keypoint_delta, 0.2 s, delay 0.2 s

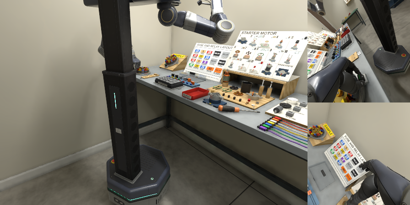R 411 30 1289, 0 100 0, 50 0 87, 96, tips 15 -12 123, 21 106 124, 4 106 125, -13 107 122, -28 104 102. L -176 372 1567, 4 100 -5, -59 7 81, 6, tips 16 -32 124, 16 -61 125, 7 -45 63, -10 -43 56, -22 -42 51. Base. Camera 1267, 0 40 91, 100 1 0

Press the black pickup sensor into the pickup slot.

R500500500500500500500500500 L500500500496500505504499494t500505500i500495500m500500499r499500500l501501500 B500500500
